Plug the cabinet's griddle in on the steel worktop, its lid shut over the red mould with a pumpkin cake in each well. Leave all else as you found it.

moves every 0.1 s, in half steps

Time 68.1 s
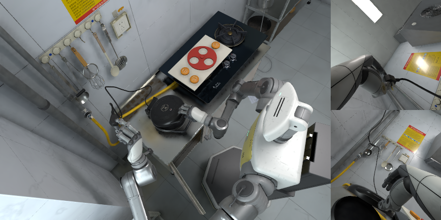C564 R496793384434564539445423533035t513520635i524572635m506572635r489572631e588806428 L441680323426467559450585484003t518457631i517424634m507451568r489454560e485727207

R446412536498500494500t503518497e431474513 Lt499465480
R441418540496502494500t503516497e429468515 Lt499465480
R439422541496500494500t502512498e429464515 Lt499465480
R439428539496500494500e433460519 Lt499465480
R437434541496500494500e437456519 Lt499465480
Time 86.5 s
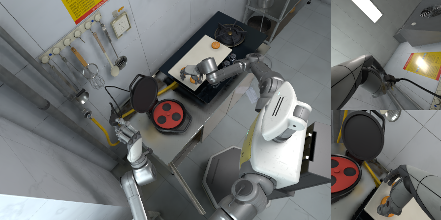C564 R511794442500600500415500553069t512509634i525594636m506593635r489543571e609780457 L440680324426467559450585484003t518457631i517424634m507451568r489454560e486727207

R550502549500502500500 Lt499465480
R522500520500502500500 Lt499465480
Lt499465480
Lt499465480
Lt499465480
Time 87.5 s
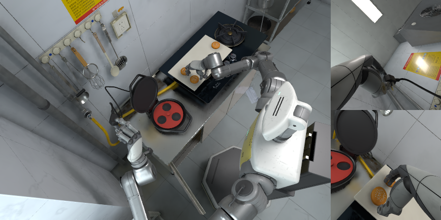C564 R517794448500600500416500554069t512509634i525594636m506593635r489543571e618778457 L440680324426467559450585484003t518457631i517424634m507451568r489454560e485727207

Lt499465480
Lt499465480
Lt499465480
Lt499465480
Lt499465480
Lt499465480
Lt499465480
Lt499465480
R502502498t500503500i500498500m500498500 Lt499465480
R502516498t501506500i500495500m500494500 Lt499465480
R502528500t501509500i500491500m500491500 Lt499465480
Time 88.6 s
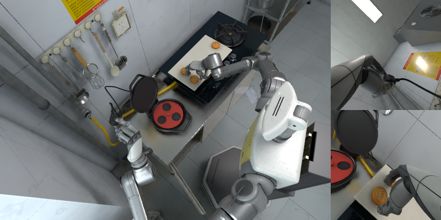C564 R517796448500600500416500554064t512511634i525592636m506591635r489543571e618778457 L440680324426467559450585484003t518457631i517424634m507451568r489454560e485727207

R504532500t501504500i500490500m500495500 Lt499465480
R504528498t501504500i500495500m500495500 Lt499465480
R502514498t501503500i500497500m500497500 Lt499465480
R502504500t500501500m500499500 Lt499465480
Rt500505499i500496499m500498499r500500498 Lt499465480
Rt500505499r500500497 Lt499465480
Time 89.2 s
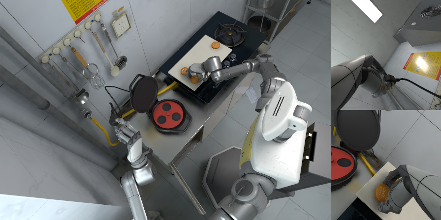C564 R517801448500600500416500554052t513515634i526584636m506585635r489543571e620781454 L440680324426467559450585484003t518457631i517424634m507451568r489454560e485727207

Rt500506499m500497499r500500497 Lt499465480
Rt500506500i500497500r500500497 Lt499465480
Rt500506500r500500497 Lt499465480
R502494498t500506500r500500497 Lt499465480
R502478498 Lt499465480
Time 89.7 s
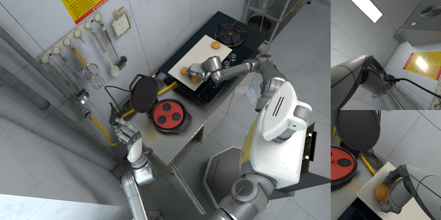C564 R517801448500600500416500554050t513517634i526583635m506584635r489544565e620781455 L440680324426467559450585484003t518457631i517424634m507451568r489454560e485727207

R496460496t500505500i499496500r500501498 Lt499465480
R485450493 Lt499465480
R465454489 Lt499465480
R433472483t500506499i500496499m500497500r500501500 Lt499465480
R408492479500502500500 Lt499465480
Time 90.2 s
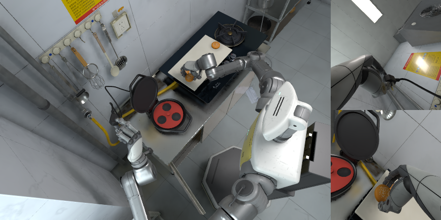C564 R506791445500600500416500554049t513517634i526582635m506583635r489545564e607778458 L440680324426467559450585484003t518457631i517424634m507451568r489454560e485727207

R398500475 Lt499465480
R400504469 Lt499465480
R407512459 Lt499465480
R416522448 Lt499465480
R431534435 Lt499465480
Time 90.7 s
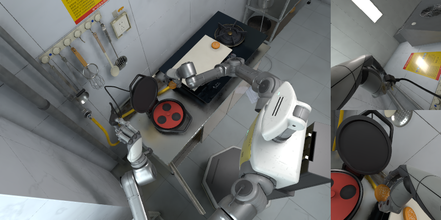C564 R480795434501600500416501555048t513518634i526581635m506582635r489545564e579781452 L440680324426467559450585484003t518457631i517424634m507451568r489454560e485727207

R448544426500502502500e441526456 Lt499465480
R460550421 Lt499465480
R468550418 Lt499465480
R470552418 Lt499465480
R470552418 Lt499465480
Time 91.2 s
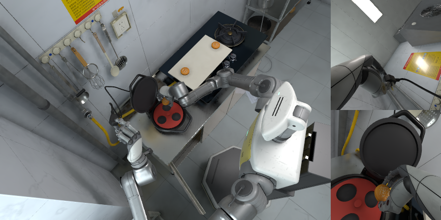C564 R470809412500600500417500556047t513518634i526581635m506582635r489545564e565790439 L440680324426467559450585484003t518457631i517424634m507451568r489454560e486727206

R470552418500502500500 Lt499465480
R470552418e462522445 Lt499465480
R470552418e464518446 Lt499465480
R475544430 Lt499465480
R487524461t500506500i499496500 Lt499465480
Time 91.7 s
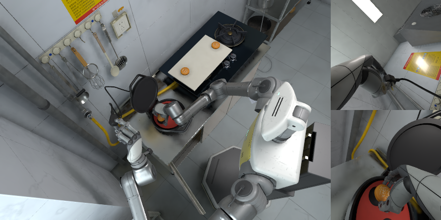C564 R462823391501600500417501556047t513518634i526581635m506582635r489545564e556796423 L440680323426467559450585484003t518457631i517424634m507451568r489454560e486727207

Lt499465480
R504498502 Lt499465480
Rt500504499i500497500 Lt499465480
Rt499503499 Lt499465480
Rt499502500i500498500r500499501 Lt499465480
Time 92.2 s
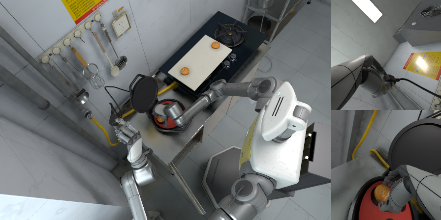C564 R462823391501600500417500556047t513518634i526581636m506582635r489545564e556796422 L440680324426467559450585484003t518457631i517424634m507451568r489454560e486727207

R500498502t499502500m500499500r500499502 Lt499465480
Rt499502500r500499503 Lt499465480
Rt500502500 Lt499465480
Rt500502500i500499500r500500502 Lt499465480
Rt500502500 Lt499465480
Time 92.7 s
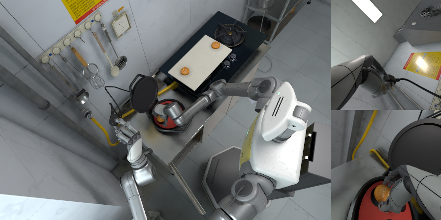C564 R461823391501600500417500556048t513517634i526581636m506582635r489544567e555796422 L440680324426467559450585484003t518457631i517424634m507451568r489454560e486727206

Rt500502500m501500500r500500502 Lt499465480
Lt499465480
R502500502 Lt499465480
R500514502 Lt499465480
R498526502 Lt499465480
R500528502m499500500 Lt499465480
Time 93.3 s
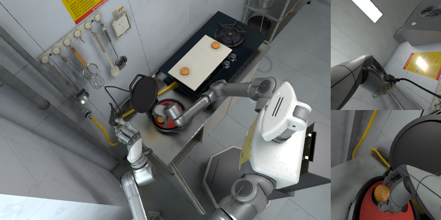C564 R461826391501600500417501556049t513517634i526581636m507582635r489544569e556797422 L440680324426467559450585484003t518457631i517424634m507451568r489454560e486727206

R502522502 Lt499465480
Lt499465480
Rm500499500 Lt499465480
Rt500503500 Lt499465480
Rt500504500m500498500 Lt499465480
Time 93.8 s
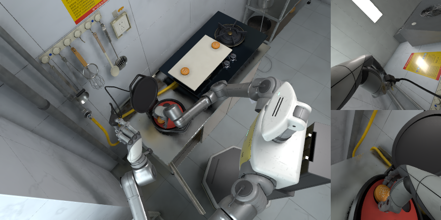C564 R461829391500600500417500556049t513517634i526581636m507582635r489544569e557798421 L440680323426467559450585484003t518457631i517424634m507451568r489454560e486727206

Rt500504499i500498499r500500499 Lt499465480
Lt499465480
Lt499465480
Rt500505499i499497500 Lt499465480
Rt500507499i499496500m500497499r500500499 Lt499465480
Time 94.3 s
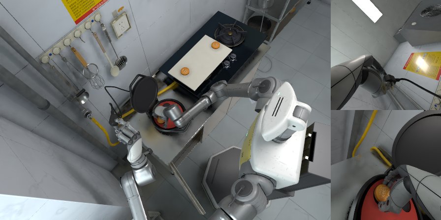C564 R461829391500600500417500556048t513517634i526581635m507582636r489544568e557798421 L440680323426467559450585484003t518457631i517424634m507451568r489454560e486727207

Rt500507500r500500497 Lt499465480
Rt500505500i500497500r500500498 Lt499465480
Rt500502500i500499500m500499500r500500501 Lt499465480
Rt500499500i500501500m500501501 Lt499465480
R502496500 Lt499465480
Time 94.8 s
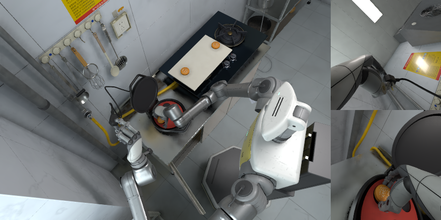C564 R461829391500600500417500556048t513517634i526581636m507582636r489544567e557798421 L440680324426467559450585484003t518457631i517424634m507451568r489454560e486727207

R502494500t500499500i500502500m500502500 Lt499465480
R502474502t500499500i500502500m500502500 Lt499465480
R504452506t499495500i500506500m500506500r500500502 Lt499465480
R518440527t499492500i500509500m500508500r500499503e498480528 Lt499465480
R532436552t499492500i500509500m500509500e515478547 Lt499465480
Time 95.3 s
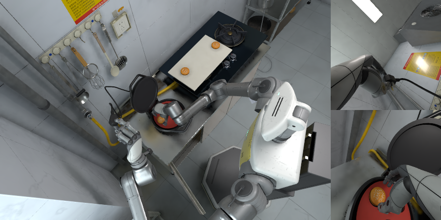C564 R462821394500600500417500556059t512513634i526588636m507588636r489544569e556795424 L440680323426467559450585484003t518457631i517424634m507451568r489454560e486727207

R541436571e528478554 Lt499465480
R548440579t500498500r500500501e536478558 Lt499465480
R548442583e540474557 Lt499465480
R548442581e542472555 Lt499465480
R548442581e542470553 Lt499465480
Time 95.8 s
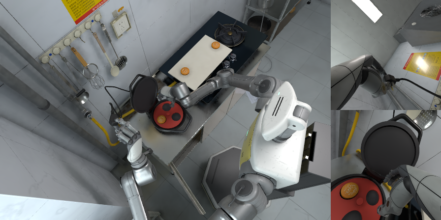C564 R474805414500600500417500556069t512508634i526593636m507594636r489543571e567789440 L440680324426467559450585484003t518457631i517424634m507451568r489454560e486727206

R548446583e546470553 Lt499465480
R550454585 Lt499465480
R552464586 Lt499465480
R553476588 Lt499465480
R553486590500500500500 Lt499465480
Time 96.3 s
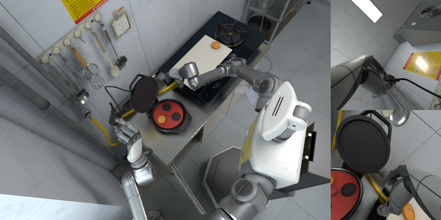C564 R485794435500600500417500556069t512508634i526593636m507594636r489543571e583782453 L440680324426467559450585484003t518457631i517424634m507451568r489454560e486727206

R555496590 Lt499465480
R555500590 Lt499465480
R553502588e576472525 Lt499465480
R550502585502500500500 Lt499465480
R534500556 Lt499465480
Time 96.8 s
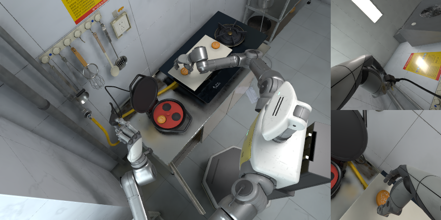C564 R500794462500600500417500556069t512508634i526593636m507594636r489543571e604775460 L440680324426467559450585484003t518457631i517424634m507451568r489454560e486727207

Lt499465480
R502500500 Lt499465480
Lt499465480
R502498498 Lt499465480
Lt499465480
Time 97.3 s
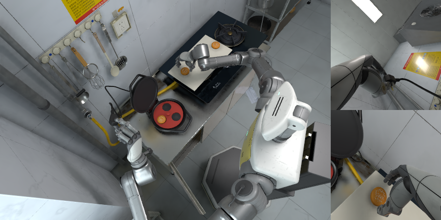C564 R502794465500600500417500556069t512508634i526593636m507594636r489543571e607774460 L440680324426467559450585484003t518457631i517424634m507451568r489454560e485727207

Lt499465480
R502498496 Lt499465480
R502498496 Lt499465480
Lt499465480
Lt499465480
Lt499465480
Lt499465480
Rt500501500i500499500m500499500 Lt499465480
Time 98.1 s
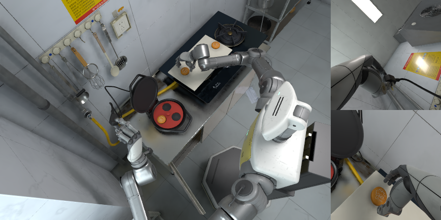C564 R502794465500600500417500556069t512508634i526593636m507594636r489543571e607774460 L440680324426467559450585484003t518457631i517424634m507451568r489454560e485727207

R502510500t501504500i500496500m500495500 Lt499465480
R502524498t501508500i500493500m500492500 Lt499465480
R504532498t502510500i500490500 Lt499465480
R504532498t501504500i500495500m500494499 Lt499465480
R502520498t501503500i500496500m500495499 Lt499465480
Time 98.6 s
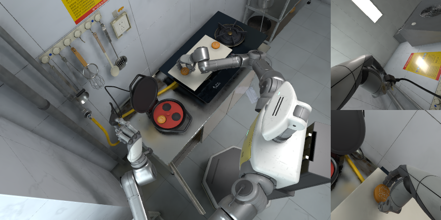C564 R502800464500600500417500556052t513517634i526584636m507586636r489543571e608777459 L440680324426467559450585484003t518457631i517424634m507451568r489454560e485727207

Rt499500500i500499500m500499500 Lt499465480
Rt500506500i500496500m500498500r500500498 Lt499465480
Rr500500497 Lt499465480
Rt501507499r500500497 Lt499465480
Ri499496499m500497499r500500497 Lt499465480
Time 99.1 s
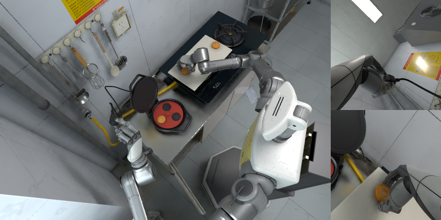C564 R502801464500600500417500556052t513516634i526584636m507585635r489543569e608778458 L440680324426467559450585484003t518458631i517424634m507451568r489454560e485727207

Rt500506499r500500497 Lt499465480
Rr500500497 Lt499465480
R502484498 Lt499465480
R502466496t500505500m500498500r500501498 Lt499465480
R497452488 Lt499465480
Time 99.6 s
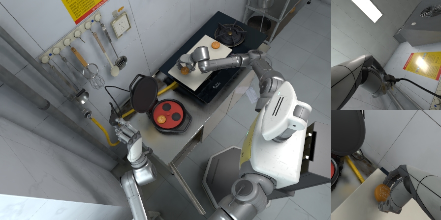C564 R502797464500600500417500556050t513517634i525583635m507584635r489544564e607776459 L440680324426467559450585484003t518458631i517424634m507451568r489454560e485727207

R494448476500504500500 Lt499465480
R488464449500510500500t500506499i500496500m500497500r500501499 Lt499465480
R480484417500514500500 Lt499465480
R477498399500518500500 Lt499465480
R476502395500520500500 Lt499465480
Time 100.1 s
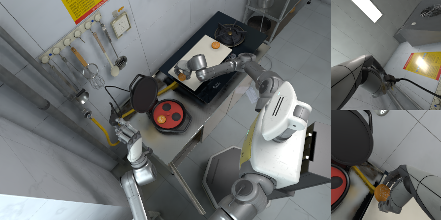C564 R497792445500600500424500566049t513518634i526582635m507583635r489545563e594779457 L440680324426467559450585484003t518458631i517424634m507451568r489454560e485727207

R477510397500520500500 Lt499465480
R477518399500518500500 Lt499465480
R479532405500516500500 Lt499465480
R480544411498516498500e443524458 Lt499465480
R482556419498514498500e454502479 Lt499465480
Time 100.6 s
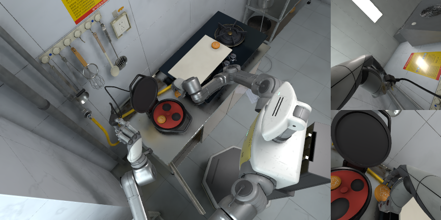C564 R491800419500600500437500577048t513518634i526582635m507583635r489545563e575789444 L440680324426467559450585484003t518458631i517424634m507451568r489454560e485727207

R485562425500514500500e459494489 Lt499465480
R485566429500514500500t500506500i500496500e459494487 Lt499465480
R485566431498512500500e457496481 Lt499465480
R485568431498512500500t500506500m500497500e456502473 Lt499465480
R485566433498512500500t500504499i500497499e455506465 Lt499465480
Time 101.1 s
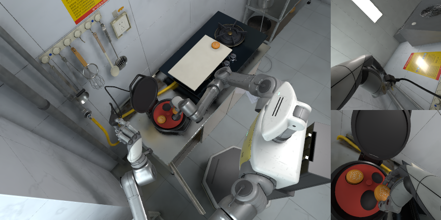C564 R487819399500600501447500585047t513519634i526581636m507582636r489545563e563788439 L440680324426467559450585484003t518458631i517424634m507451568r489454560e486727207

R491542453498508500500t499503500m500498500r500500501e470504474 Lt499465480
R499516482t499503500i500498500m500499500r500499502 Lt499465480
Rt500503500r500499503 Lt499465480
Rt500502499i500499500 Lt499465480
Rt500502499m500500499r500500502 Lt499465480
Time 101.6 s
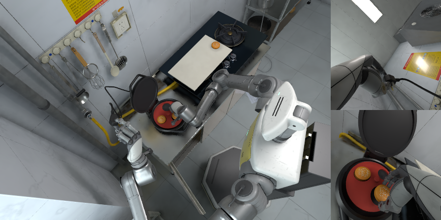C564 R486823395500600500449500586048t513518634i526581636m507582636r489544566e560789435 L440680324426467559450585484003t518458631i517424634m507451568r489454560e486727206

Rt500502500r500500502 Lt499465480
Rt500503500 Lt499465480
Rt500506500i499498500m500498500 Lt499465480
R502498502t500507499r500500498 Lt499465480
Rt500507499i499497500 Lt499465480
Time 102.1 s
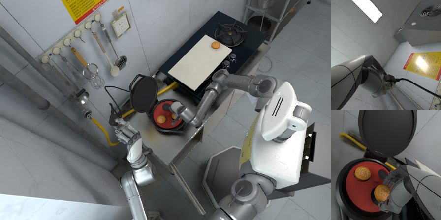C564 R486823395500600500449500586047t513519634i526582636m507583636r489544567e560789435 L440680324426467559450585484003t518458631i517424634m507451568r489454560e486727206

Rt500505499r500501497 Lt499465480
Rt499503500 Lt499465480
R502504500t499502500r499500500 Lt499465480
R500518502t499502500i500498500m500499500r500499502 Lt499465480
R500528504t499502500 Lt499465480
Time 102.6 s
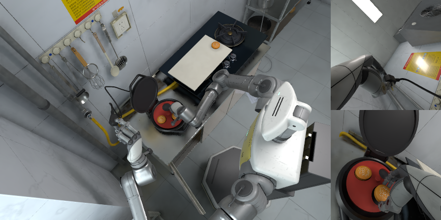C564 R485826396500600500449500586048t513518634i526581636m507582636r489544566e560789435 L440680324426467559450585484003t518458631i517424634m507451568r489454560e486727206

R502526504t499502500r500500502 Lt499465480
R502518502t499502500r500500502 Lt499465480
R502508500t500502500 Lt499465480
Rt500503499 Lt499465480
Rt500503499 Lt499465480
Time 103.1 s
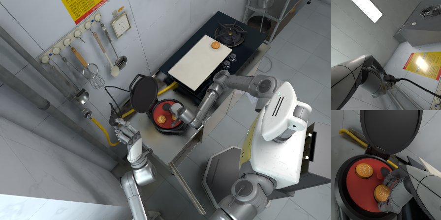C564 R485829396500600500449500586048t513517634i526581636m507582636r489544568e562791435 L440680324426467559450585484003t518458631i517424634m507451568r489454560e486727206

Rt500502500r500500501 Lt499465480
Rt500501500i500499500 Lt499465480
Rt500501500i500499500r500500499 Lt499465480
R502498500t500499500i500501500m500501500r500500499 Lt499465480
Lt499465480
